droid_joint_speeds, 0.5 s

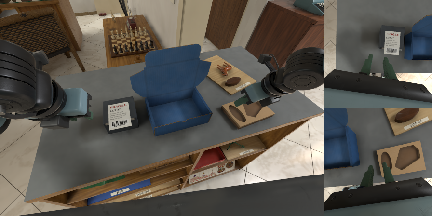R joints -14 128 15 122 86 -34 -136, 474 -334 972, 37 11 -92, 25 -97 -1, 26. L joints 96 43 -61 137 -109 111 82, 409 173 1056, 40 1 -92, -1 -100 -1, 30. Torso joints 450. Base. Head -7 51. Camera 164 -9 1359, 63 -7 -77, -12 -99 0

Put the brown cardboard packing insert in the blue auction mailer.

[-0.11, 0.06, 0.02, -0.04, -0.06, 0.03, 0.06, 0.76, 0.00, 0.00, 0.00, -0.01, 0.00, 0.00, -0.01, 0.73, 0.000, 0.000, 0.000, 0.000, 0.00, 0.00]
